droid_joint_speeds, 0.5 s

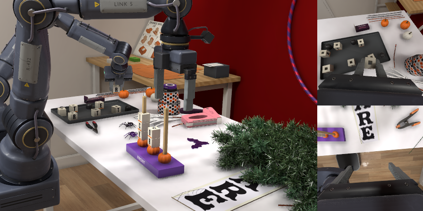R joints -3 1 -36 75 -16 93 -36, 321 -501 303, 0 0 -100, 0 -100 0, 110. L joints -6 40 5 83 -68 73 112, 580 290 131, 21 61 -76, 95 -32 0, 29. Torso joints 504. Base. Camera -254 -1316 571, 53 80 -27, 84 -54 3

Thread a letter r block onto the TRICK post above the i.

[0.00, 0.00, 0.00, 0.00, 0.00, 0.00, 0.00, 0.00, -0.27, -0.22, 0.26, 0.35, -0.06, -0.02, -0.14, 0.79, -0.001, 0.000, 0.000, 0.000]
